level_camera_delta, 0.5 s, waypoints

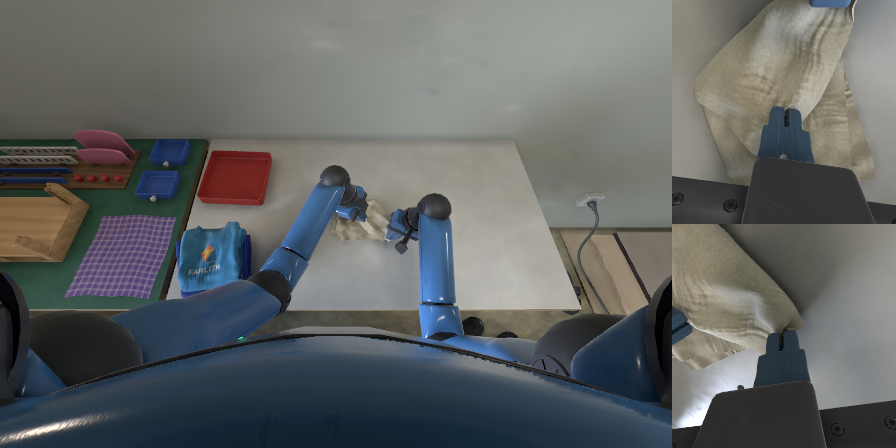R 173 774 373, -27 95 16, 91 30 -29, 2. L 82 772 435, 38 93 5, -44 22 -87, 2. Base. Camera 813, 0 88 47, 100 0 0

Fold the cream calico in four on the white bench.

R458491491494526525501 L478493515516529494501 B500500500
